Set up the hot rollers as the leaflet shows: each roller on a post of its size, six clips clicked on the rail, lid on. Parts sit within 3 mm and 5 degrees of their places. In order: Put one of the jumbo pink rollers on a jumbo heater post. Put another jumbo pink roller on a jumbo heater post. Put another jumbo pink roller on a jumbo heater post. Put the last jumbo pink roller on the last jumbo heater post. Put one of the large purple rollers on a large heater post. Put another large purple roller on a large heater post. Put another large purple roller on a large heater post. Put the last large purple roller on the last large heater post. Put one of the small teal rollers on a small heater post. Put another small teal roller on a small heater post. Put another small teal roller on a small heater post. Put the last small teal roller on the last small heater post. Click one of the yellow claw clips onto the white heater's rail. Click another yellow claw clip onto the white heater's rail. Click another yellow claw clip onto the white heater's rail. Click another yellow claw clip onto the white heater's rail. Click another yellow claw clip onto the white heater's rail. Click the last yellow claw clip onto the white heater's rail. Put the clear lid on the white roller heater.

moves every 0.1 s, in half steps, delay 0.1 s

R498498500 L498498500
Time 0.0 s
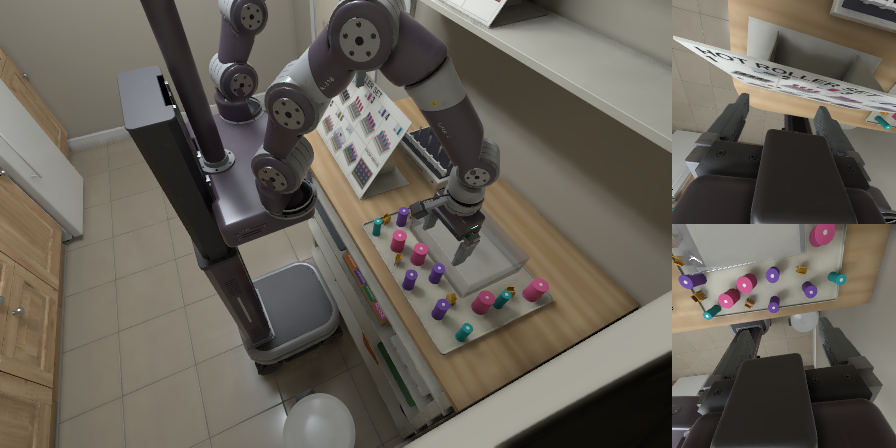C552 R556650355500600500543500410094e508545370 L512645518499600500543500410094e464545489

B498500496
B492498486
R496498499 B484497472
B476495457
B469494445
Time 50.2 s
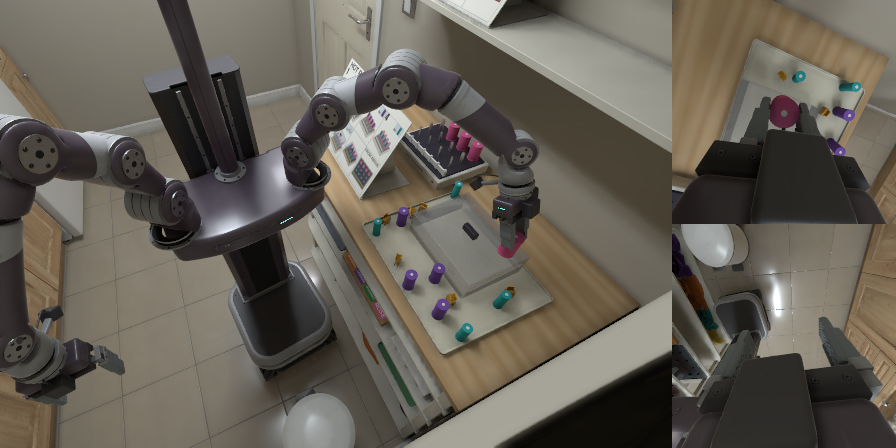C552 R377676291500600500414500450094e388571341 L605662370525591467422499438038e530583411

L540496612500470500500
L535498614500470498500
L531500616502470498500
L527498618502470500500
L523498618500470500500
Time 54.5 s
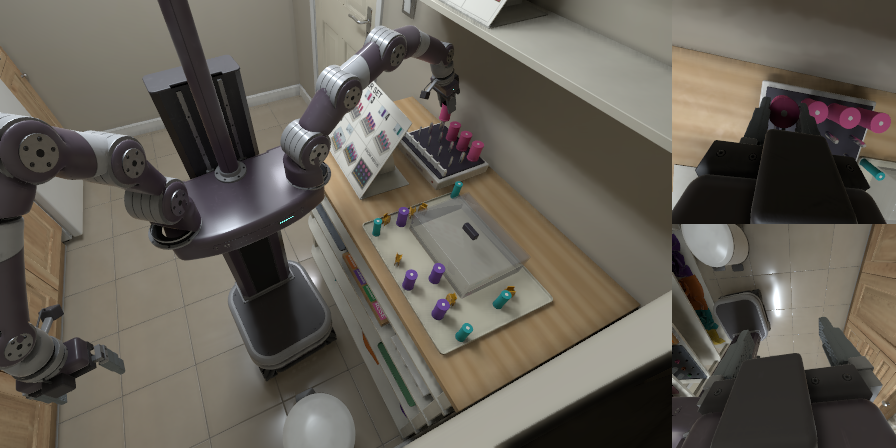C552 R377676292500600500414500450094e388571341 L600676522537592517543499410038e529598470

L498538500
L498546498
L500542498
L500528500
L498512500
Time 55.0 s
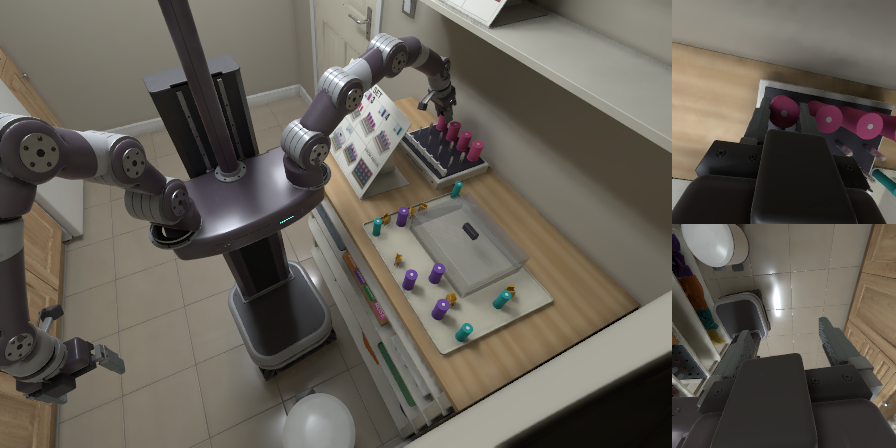C552 R377676292500600500414500450094e388571341 L600687522537592517543500410038e531604472

hold
hold
hold
L498500498500500500512
hold
hold
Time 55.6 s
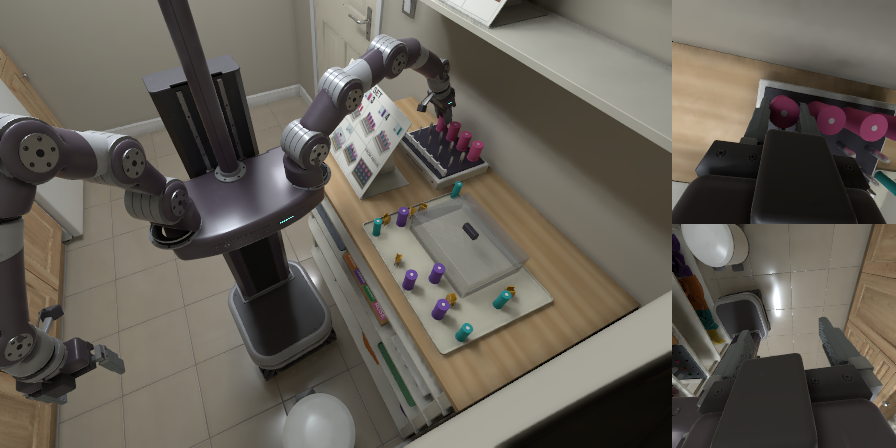C552 R377676292500600500414500450094e388571341 L600688522537591517543500410051e531604472

hold
L500494500
L500476500
L498456496
L495442482500494500500
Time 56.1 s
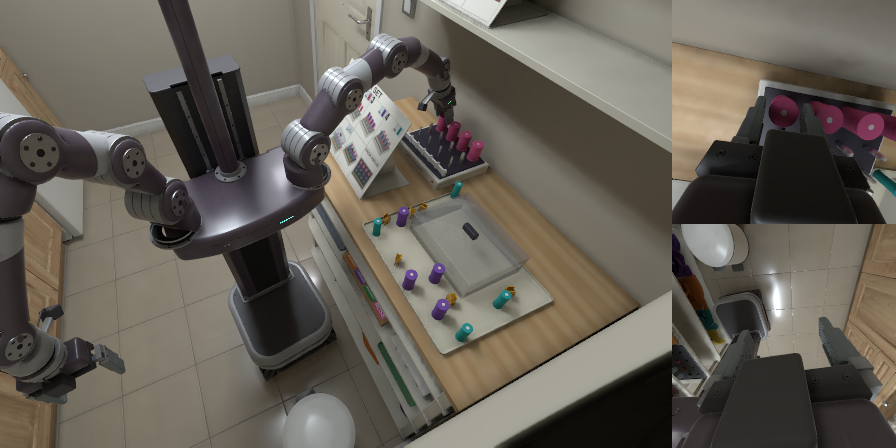C552 R377676292500600500414500450094e388571341 L600684522537591517543500410050e530602471

L492440463500486502494
L490458433500476502500
L483478407498466502500
L478492395498462502500
L474496392498460504500
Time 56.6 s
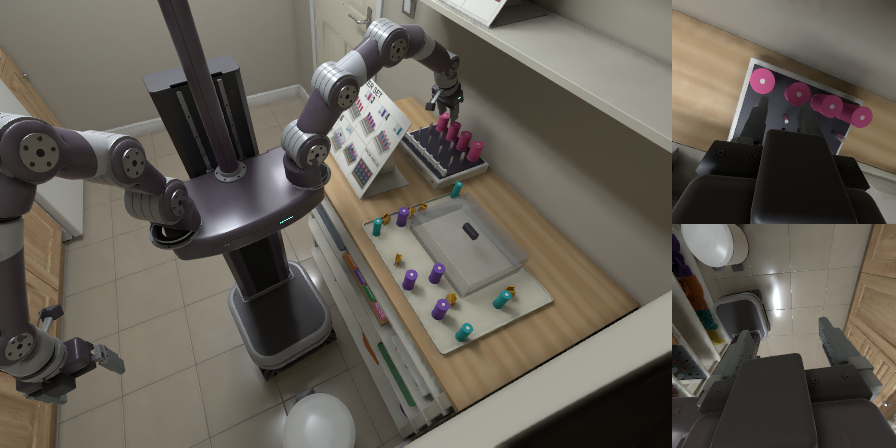C552 R377676292500600500414499450094e388571341 L598675506532592524560500420044e528590461

L470500392496460504500
Re500502500 L466502394496460504500e494466440
L462500394496460502500
L460500395496460502500
L456500395496460502500
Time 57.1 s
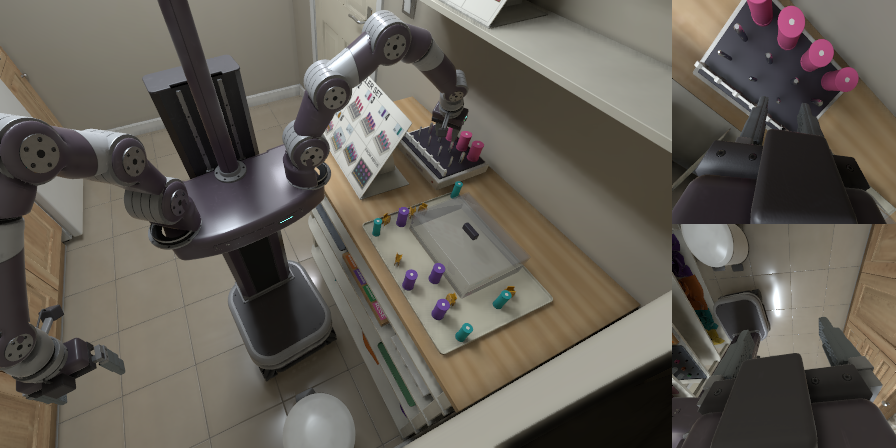C552 R377676291500600500414499450094e388571341 L588675476519593532586500450044e524579441

L452500397496460504500
L448502397494460504500
L446502401494460502500
L444502403494460502500
L438504402494460502500
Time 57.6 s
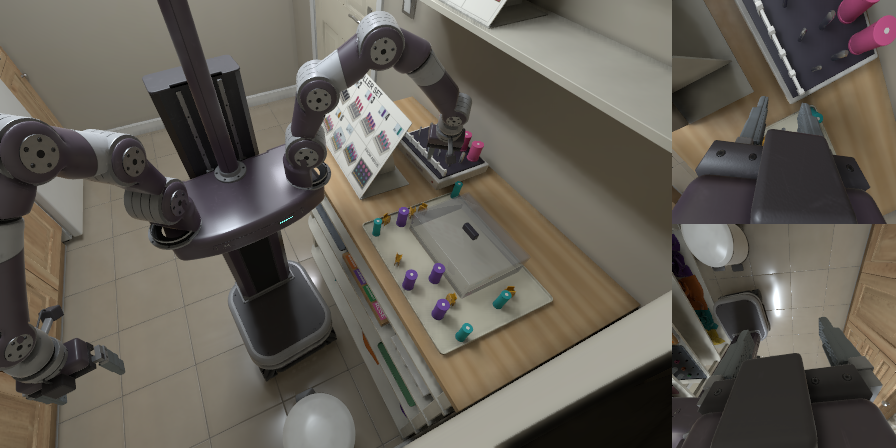C552 R377676291500600500414499450094e388571341 L575675450506594533599500483044e519575428

L435506404494460502500
L433510408494460502500
L429518408494460502500
L429526412496460502500
L433540420496462500500
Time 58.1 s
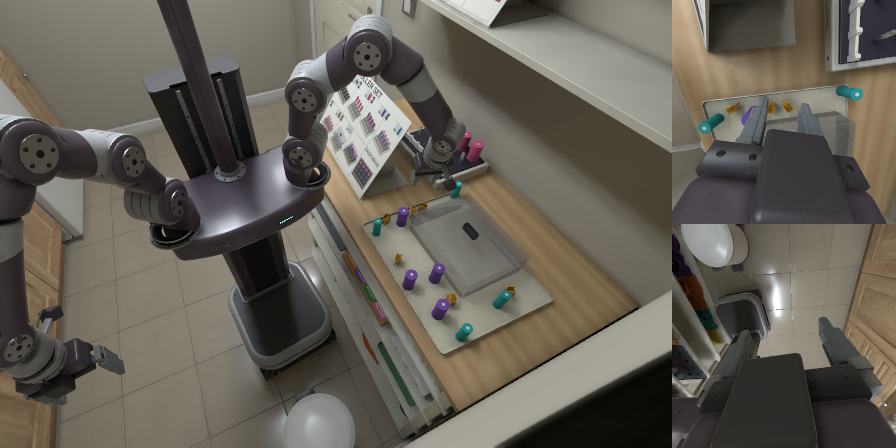C552 R377676291500600500414500450094e388571341 L558679425495595531598499519044e513574418

L442552435494470500500
L462550460496480502500
L479542481496490502500
L492526494
L496512500
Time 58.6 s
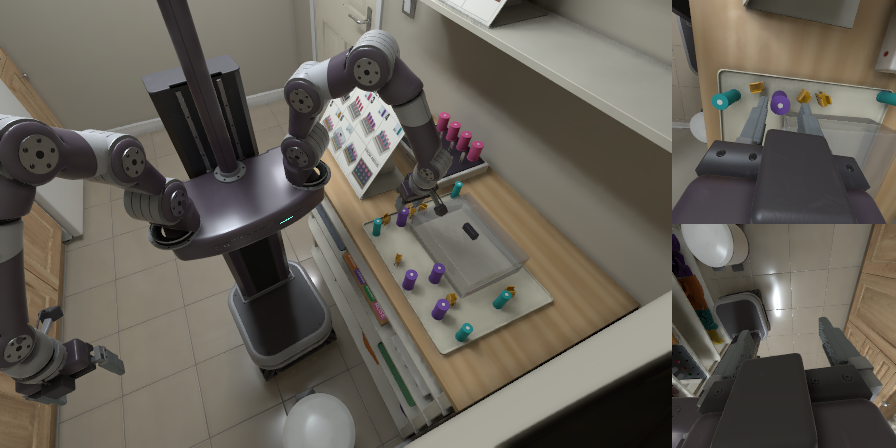C552 R377676291500600500414500450094e388571341 L549690415490595528594500534044e516578413

hold
hold
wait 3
L500500504
hold
hold
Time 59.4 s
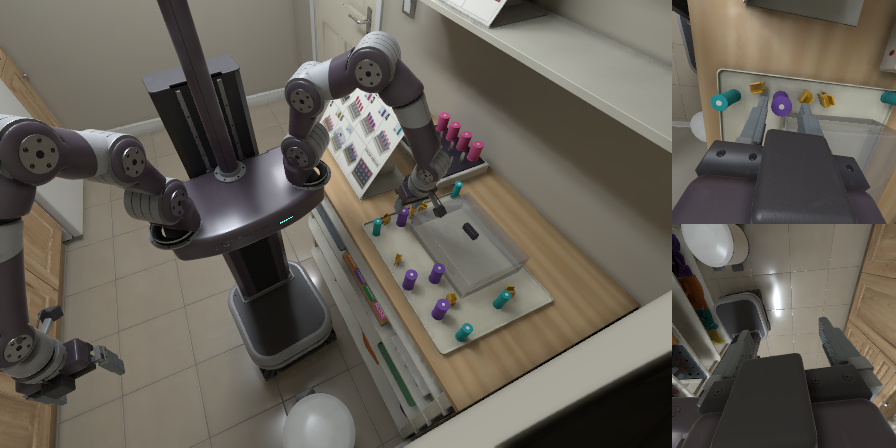C552 R377676291500600500414500450094e388571341 L549690416490596527594500534044e516578413

hold
L498506502
L496514502
L496526502
L498534502
L498532502
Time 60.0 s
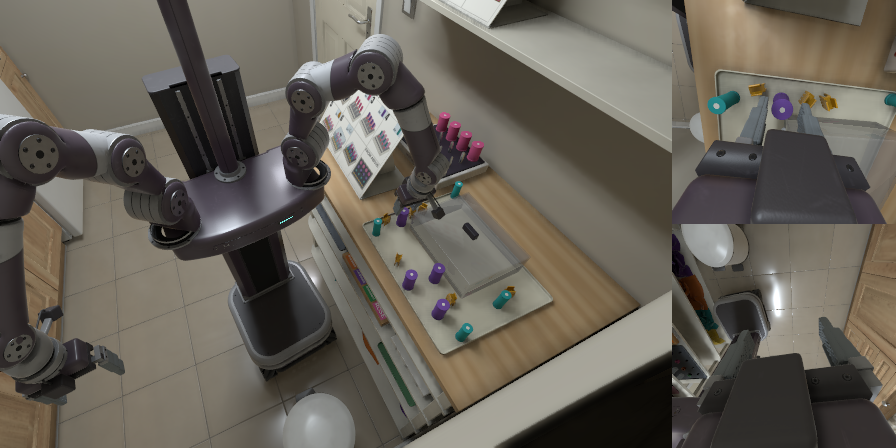C552 R377676291500600500414500450094e388571341 L548694416490596528594500534044e519581412

L498520500
L500508500
hold
hold
L498498502500498500460
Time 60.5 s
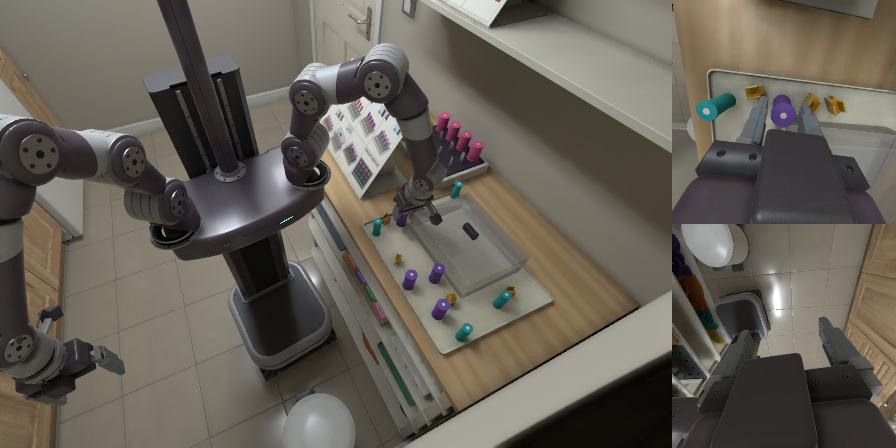C552 R377676291500600500414500450094e388571341 L548698416490596528594500534044e521583412

L498500502500498500460
L500500502500500500469
hold
hold
hold
L500482502
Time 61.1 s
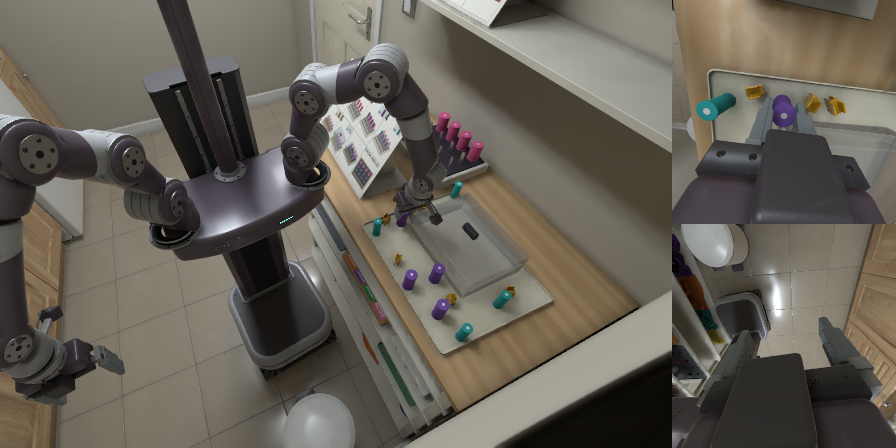C552 R377676291500600500414500450094e388571341 L548698416490596528594500535031e521583412

L502458504500502500500
L511432515500508500500
L522416529500514500500
L541418546500524500500
L557432559502532500500
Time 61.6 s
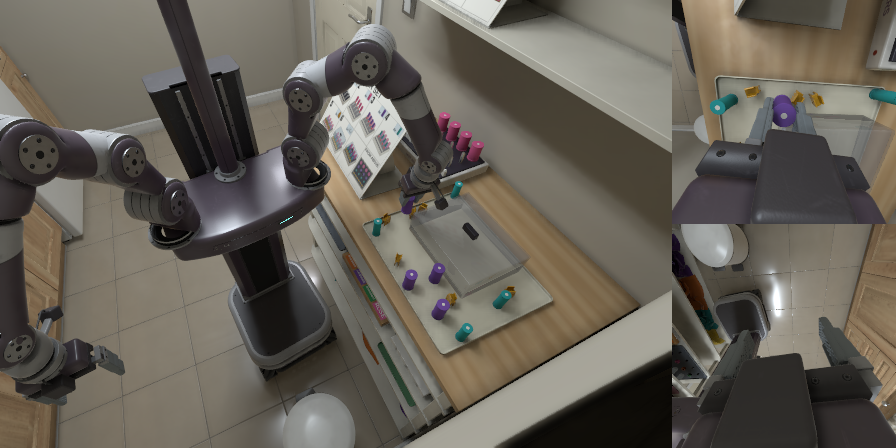C552 R377676291500600500414500450094e388571341 L553682421493596527597500524031e513574417

L566448568502536500500
L568460570502538500500
L568470570502538500500
L566478568502538498500
L566482570502538498500
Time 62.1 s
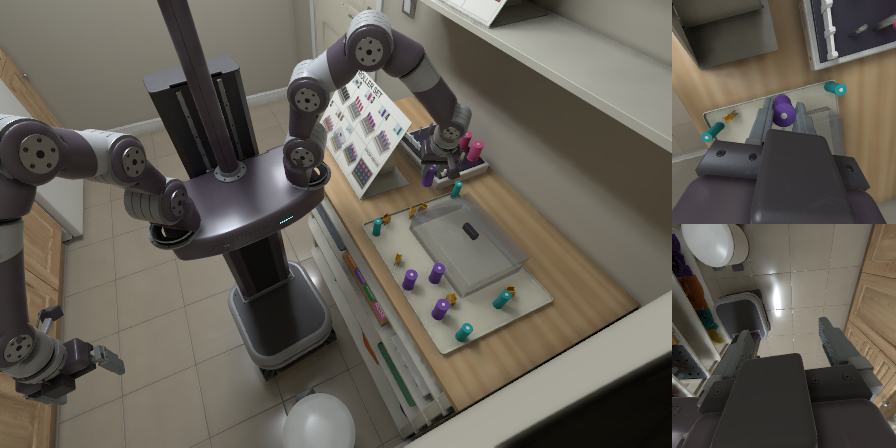C552 R377676291500600500414500450094e388571341 L571672438502596528600500491031e515573425

L566484568502538498500
L566488568502538498500
L568492568502540498500
L566494568502538500500
L566494568502538498500
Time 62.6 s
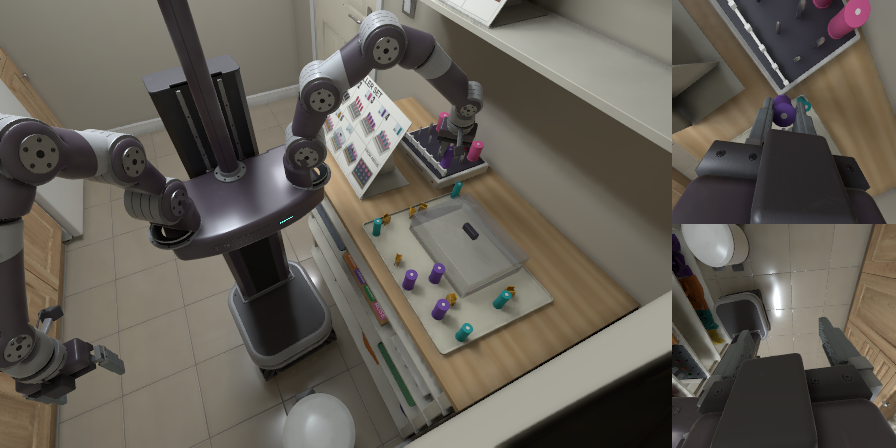C552 R377676291500600500414500450094e388571341 L587670454511596526592500461031e521576431

L566496568502538498500
L564500566502538498500
L561506562500536498500
L553512555500530498500
L536516538502522498500
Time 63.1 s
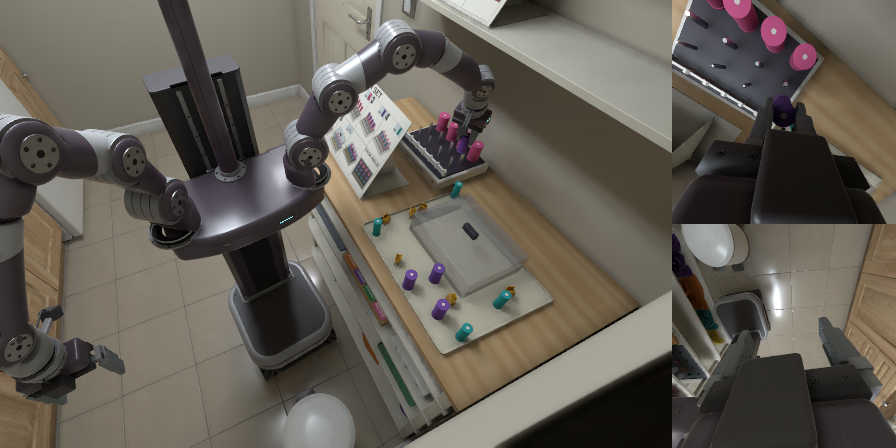C552 R377676291500600500414500450094e388571341 L605671471520596521573500431031e533586442

L519518521502512498500
L508512508
L502506502
hold
hold
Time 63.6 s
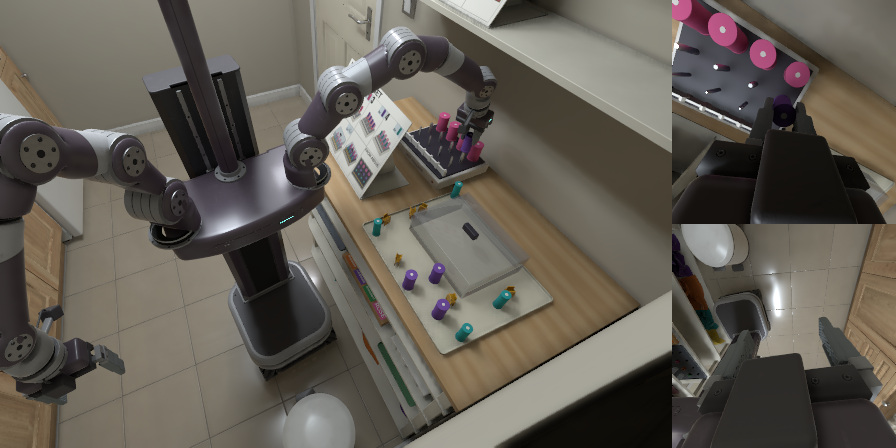C552 R377676291500600500414500450094e388571341 L608674474521596520569500428031e535589444

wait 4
L496496500
hold
hold
hold
L498504500502502498500
L498512500502502496500
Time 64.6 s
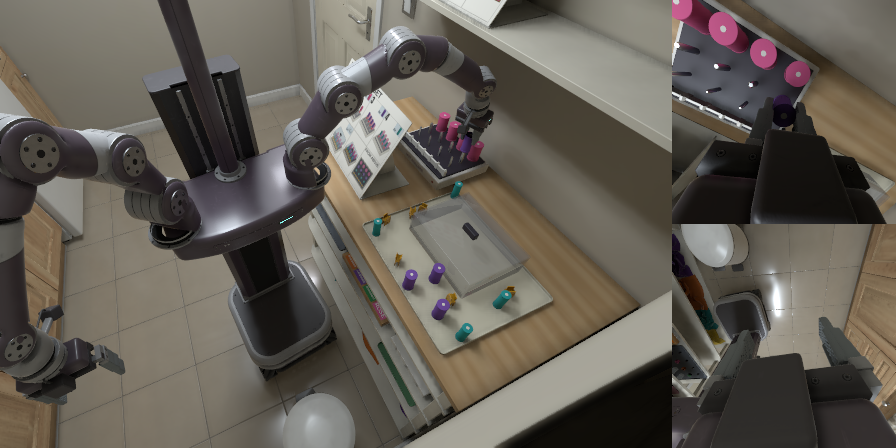C552 R377676291500600500414500450094e388571341 L607674474521595520569500428031e535588444

L498520500502500496500
L498528500
L498540500
L498548500
L498544500
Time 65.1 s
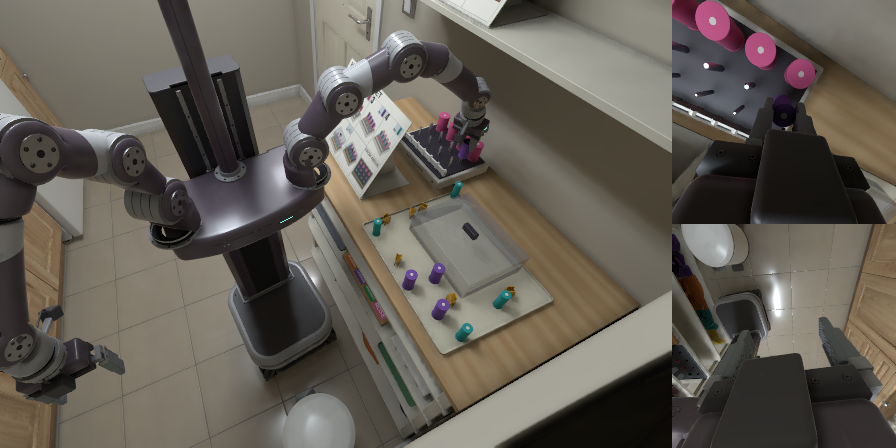C552 R377676291500600500414500450094e388571341 L607683474523595522569500427031e537592445

L500532500
L498516500
hold
hold
L498500498500500500512
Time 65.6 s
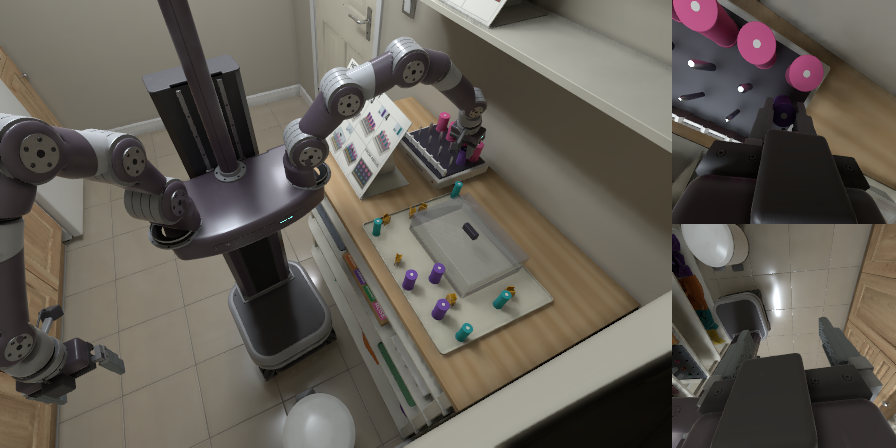C552 R377676291500600500414500450094e388571341 L607688474523595522569500427031e538594445

hold
hold
hold
L498486502
L498470502
L494452492
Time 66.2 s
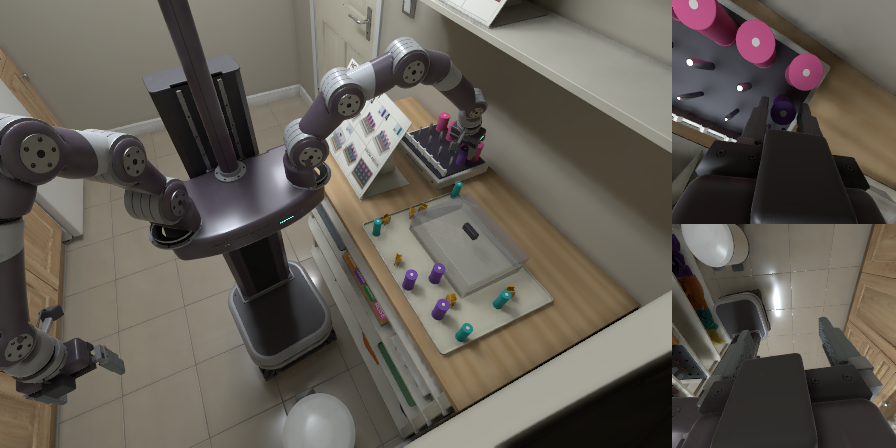C552 R377676291500600500414500450094e388571341 L607687474523595522569500427043e537593445

L489442477
L481450453
L470470424
L463488406500500502500
L460496399
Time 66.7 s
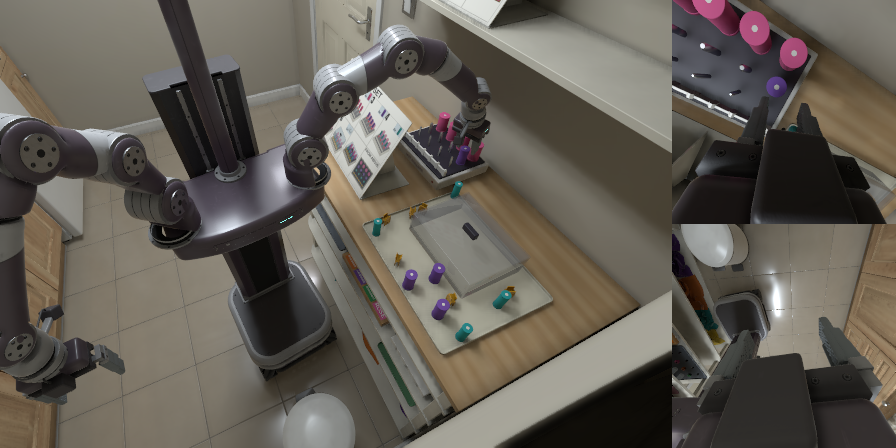C552 R377676292500600500414499450094e388571341 L604676464524595522569500427043e532585439

L458500397498500502500
L460500397
L460500399
L460500397
L460500399498502502500
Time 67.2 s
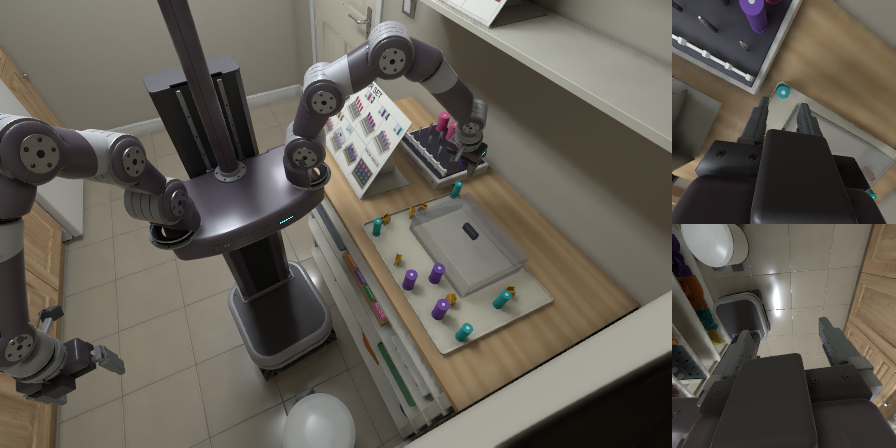C552 R377676291500600500414499450094e388571341 L592676435523595522569500427043e523578424

L460500399
L460500399
L460500399496500502500
L460500399
L460500399
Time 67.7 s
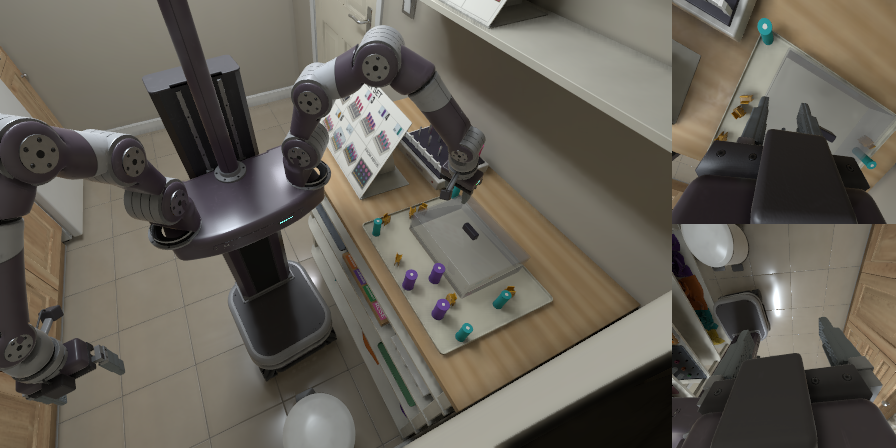C552 R377676291500600500414500450094e388571341 L582676409523595521568500427043e517577413

L460502399
L460504399498500502500
L462508400
L462514400
L463524406
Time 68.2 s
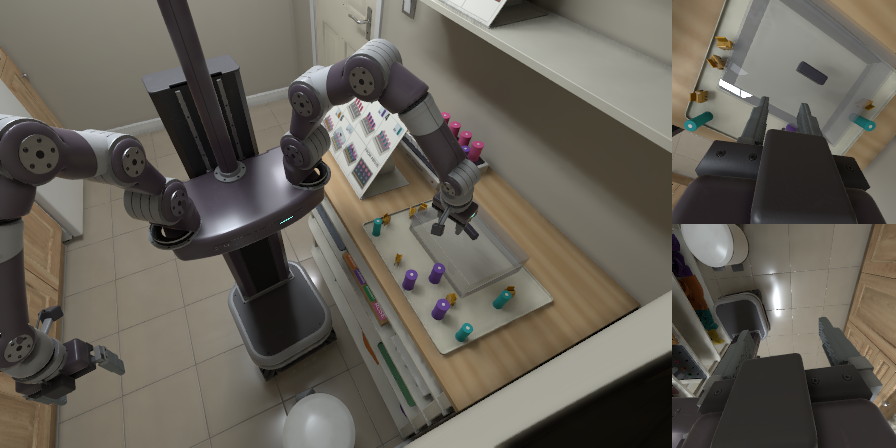C552 R377676291500600500414500450094e388571341 L572677382522595521568500427043e514579400

L467536416
L476542436
L486538463496502502500
L495528486
L498514498
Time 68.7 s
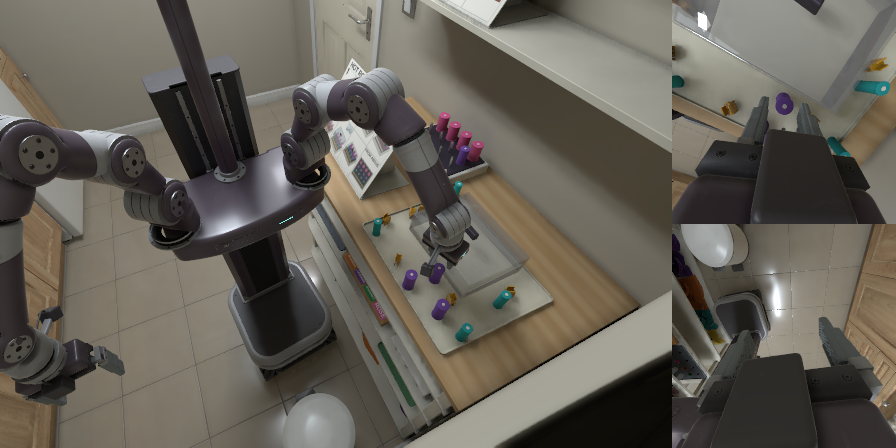C552 R377676291500600500414500450094e388571341 L566686366522595520568500427043e515585391

L498506500
hold
hold
hold
hold
L500498504
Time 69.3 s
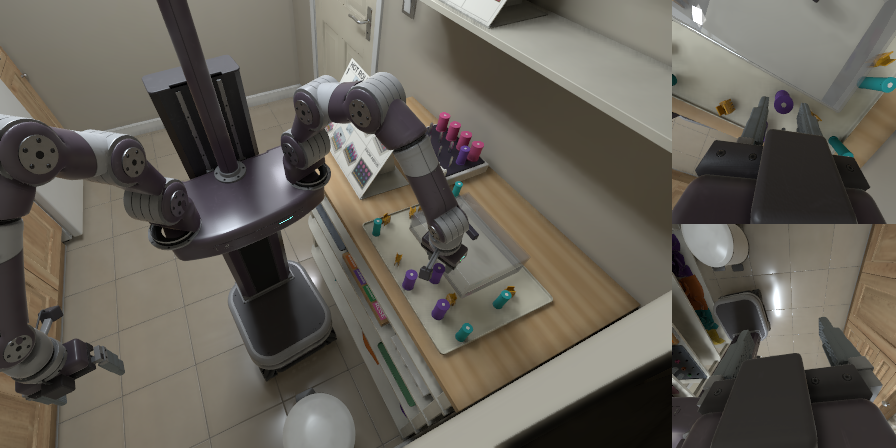C552 R377676291500600500414500450094e388571341 L566688365521596520568500427043e516586390

L502498504
L502500504
hold
hold
hold
L500508502
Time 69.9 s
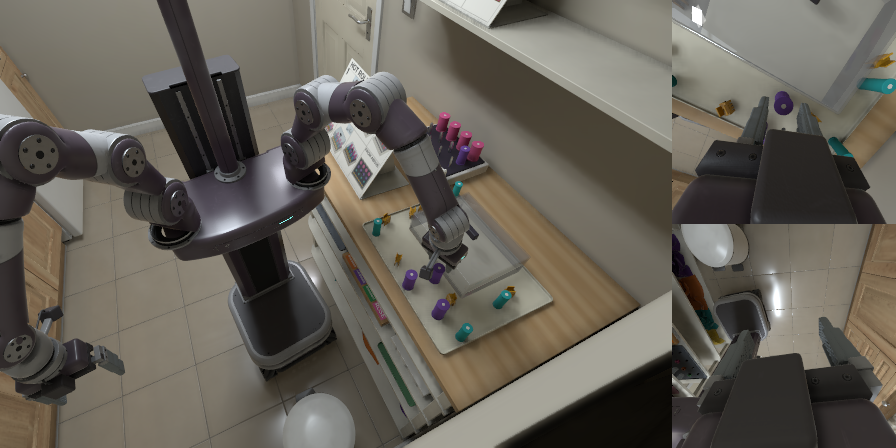C552 R377676291500600500414500450094e388571341 L566688366521596520568500427043e516586390

L500520502
L500536502
L500546500
L500542500
L500528500
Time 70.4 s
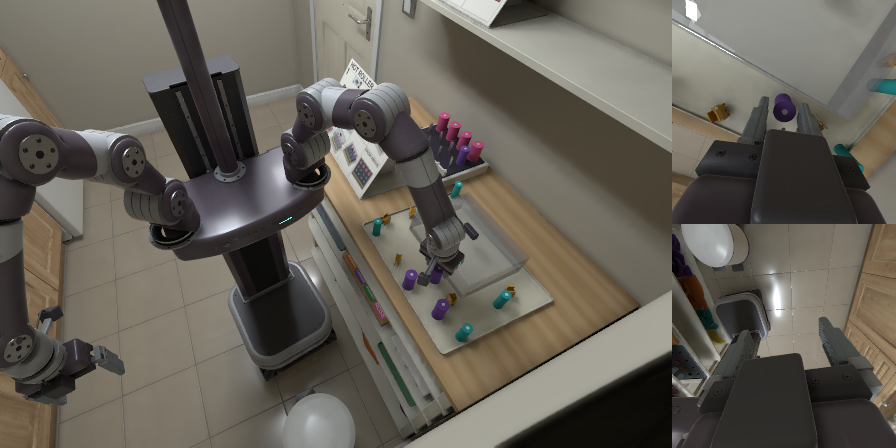C552 R377676291500600500414500450094e388571341 L566697365521596520568500427043e519591388

L500512502
hold
hold
L500498502500500500460
L500498502500500500460
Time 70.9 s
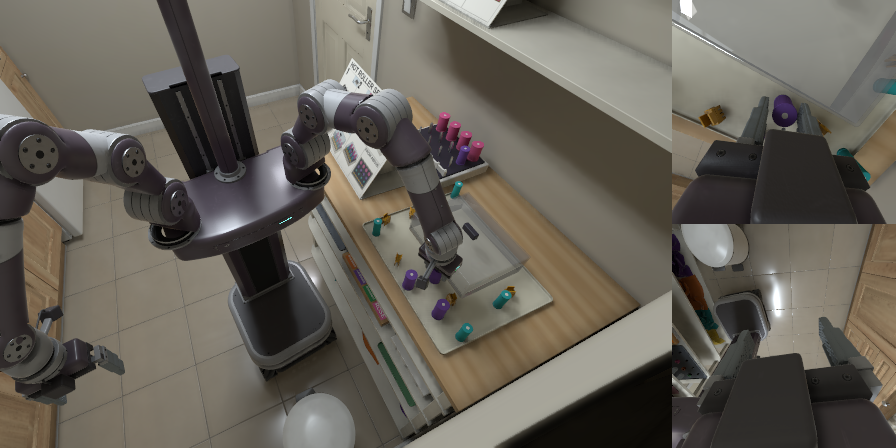C552 R377676291500600500414500450094e388571341 L566699366521596520568500427038e519592387

L500500502500500500462
hold
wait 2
L500480502
L500456504
L497422512
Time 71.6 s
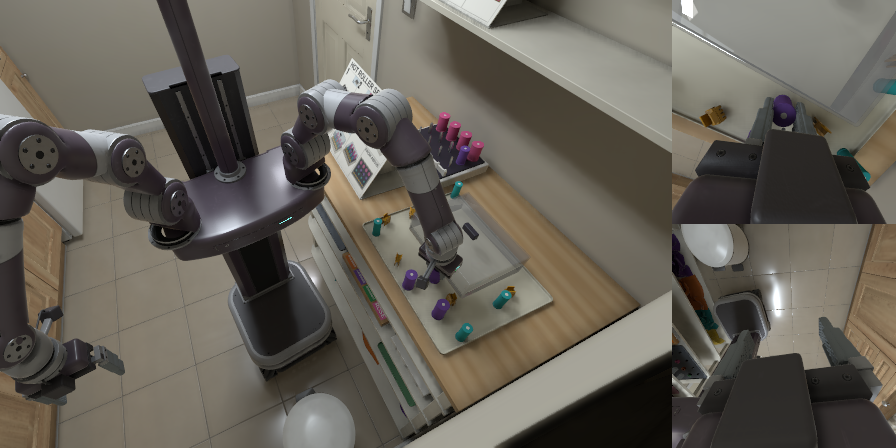C552 R377676291500600500414500450094e388571341 L566698366521596520568500427031e519592388

L497402524500500500500
L497400546502502500500
L498412566502504500500
L501432588502504500500
L504454604502506502500
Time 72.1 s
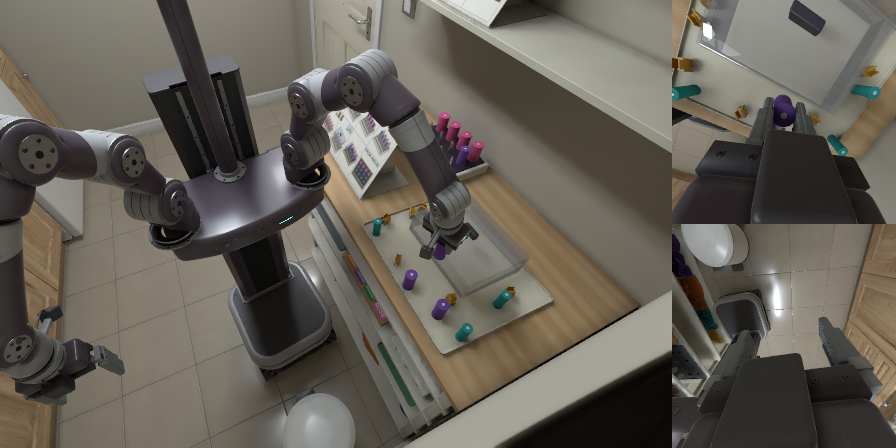C552 R377676291500600500414500450094e388571341 L566674376523596519566499425031e509575402

L507476613502506502500
L509488615502506500500
L511496615502506500500
L513498615502508500500
L517498615502508500500
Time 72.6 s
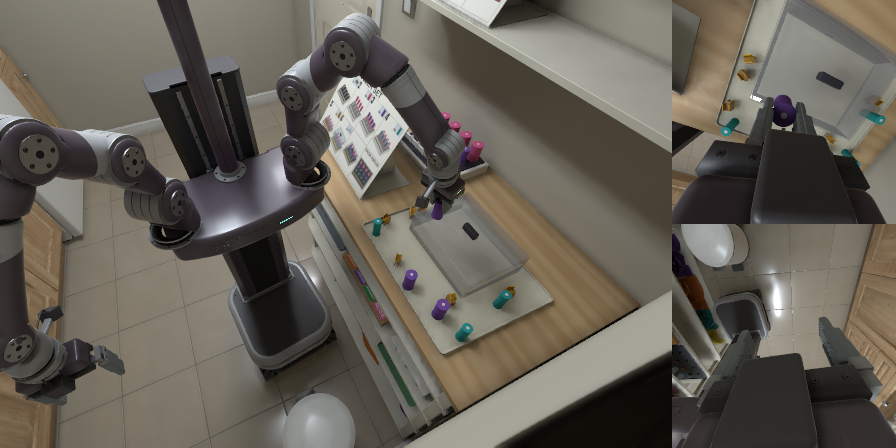C552 R377676291500600500414500450094e388571341 L568669405523596517561499421031e505570417

L519498613502506500500
L526498612502506498500
L528500612502506498500
L532498610504508498500
L536498612504508500500
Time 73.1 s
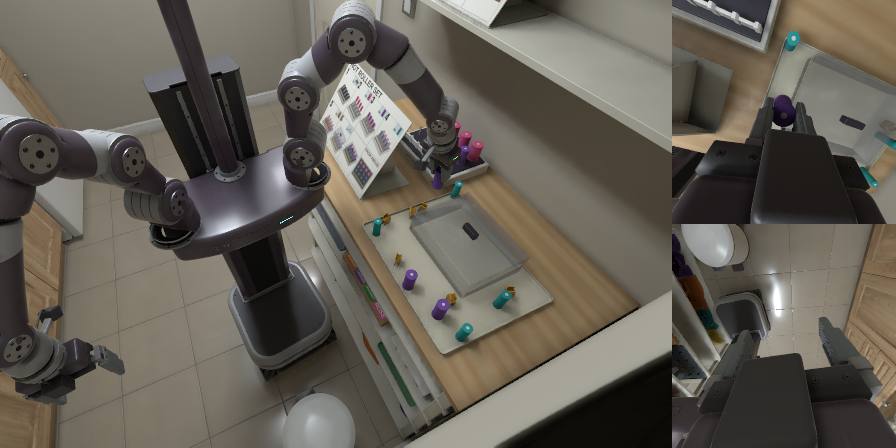C552 R377676291500600500414500450094e388571341 L575669434524596515556499417031e508570427

L538498610502506500500
L540498608502506498500
L544498607502506498500
L548498607502508500500
L550498605502508500500
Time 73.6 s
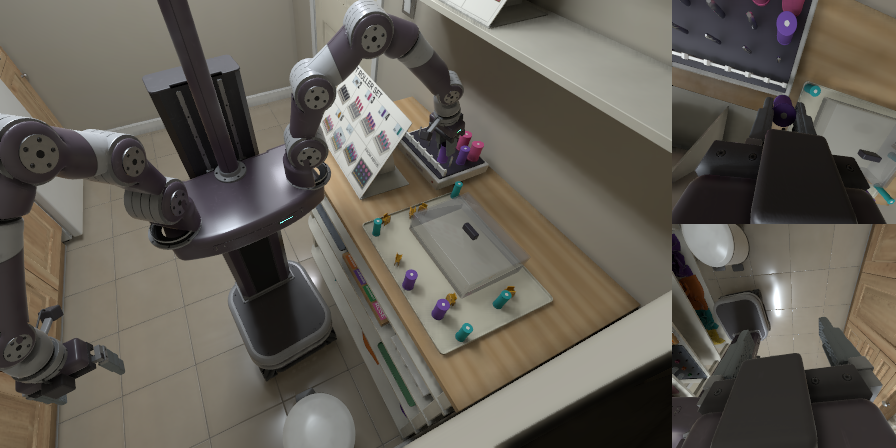C552 R377676291500600500414500450094e388572341 L586669461525596514550499413031e517574439

L552498601502506498500
L552500597502506498500
L551504589502506498500
L536516562502504498500
L520524533
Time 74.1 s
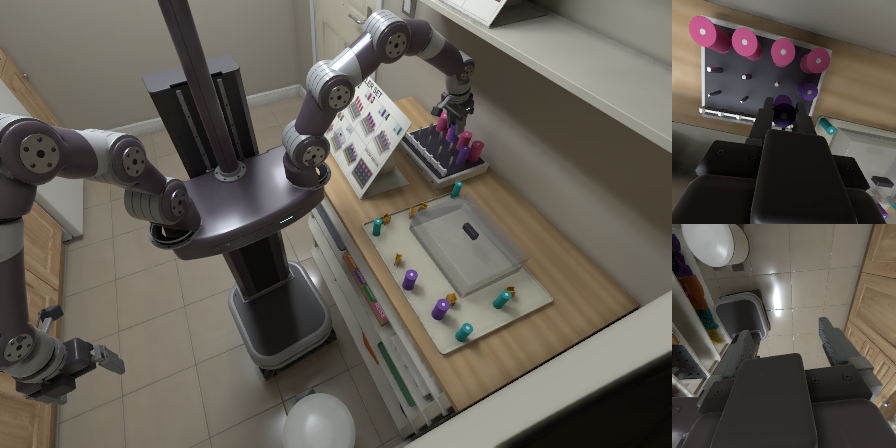C552 R377676292500600500414500450094e388572341 L599670486525596512545500410031e528585452

L507518512
L500508502
hold
hold
hold
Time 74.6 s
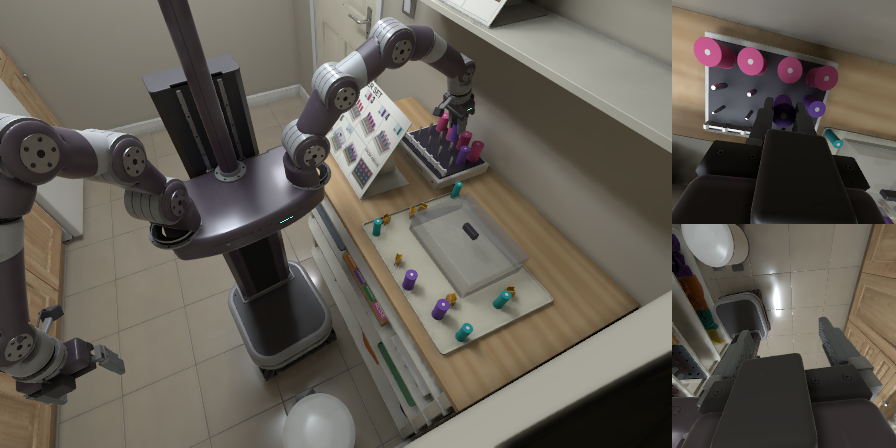C552 R377676292500600500414500450094e388571341 L601674488526596513544500410031e530587453

hold
hold
L498498498
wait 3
L500506500
L500518500
L500526500
